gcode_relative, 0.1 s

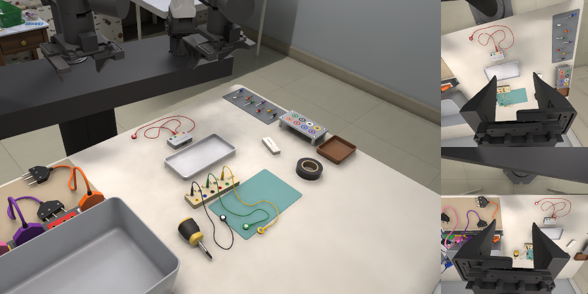R 266 -63 214, -2 1 -100, -5 100 1, 75. L 341 205 214, -4 3 -100, -2 100 3, 75. Camera 983 -243 589, -61 49 -63, 58 81 7

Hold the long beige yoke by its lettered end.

T1 G91 G1 X0.0 Y0.0 Z0.0 A0.0 B0.0 C0.0 S59.4
T2 G91 G1 X0.0 Y0.0 Z0.0 A0.0 B0.0 C0.0 S72.8
